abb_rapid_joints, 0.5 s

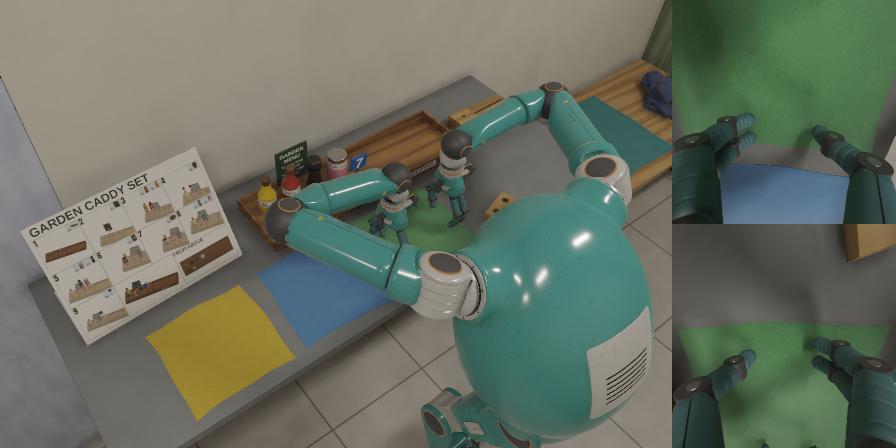R joints 97 55 -72 125 -95 88 89, 384 -94 846, 0 1 -100, -100 -4 0, 62, tips 0 -40 145, 12 39 147, -12 39 146. L joints 106 57 -82 126 -93 80 -86, 379 93 847, 0 0 -100, -100 -2 0, 62, tips 0 40 146, 12 -39 146, -12 -39 147. Torso joints 413. Base. Camera -395 795 2074, 55 -38 -74, -57 -82 0
T_ROB_R: MoveAbsJ [96.6,55.3,-71.7,124.7,-95.1,87.6,88.6], vmax, fine, tool0;
T_ROB_R: g_MoveTo 61.5;
T_ROB_R: Set_thumb [0.0,-39.8,145.3];
T_ROB_R: Set_index [11.5,38.9,146.6];
T_ROB_R: Set_middle [-11.5,38.8,146.5];
T_ROB_L: MoveAbsJ [105.7,56.8,-82.3,126.1,-92.7,79.8,-86.0], vmax, fine, tool0;
T_ROB_L: g_MoveTo 61.8;
T_ROB_L: Set_thumb [0.0,39.9,145.5];
T_ROB_L: Set_index [11.5,-39.1,146.2];
T_ROB_L: Set_middle [-11.5,-38.9,146.5];
Set_torso [412.6];
Set_base [0.0,0.0,0.0];

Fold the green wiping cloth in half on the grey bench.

T_ROB_R: MoveAbsJ [96.1,55.0,-72.1,124.6,-95.9,87.3,88.6], vmax, fine, tool0;
T_ROB_R: g_MoveTo 62.3;
T_ROB_R: Set_thumb [0.0,-40.3,145.1];
T_ROB_R: Set_index [11.5,39.2,146.6];
T_ROB_R: Set_middle [-11.5,39.2,146.5];
T_ROB_L: MoveAbsJ [105.1,56.5,-82.7,126.0,-93.6,79.5,-85.9], vmax, fine, tool0;
T_ROB_L: g_MoveTo 62.4;
T_ROB_L: Set_thumb [0.0,39.7,145.9];
T_ROB_L: Set_index [11.5,-38.8,146.4];
T_ROB_L: Set_middle [-11.5,-38.5,146.8];
Set_base [0.1,0.1,0.0];
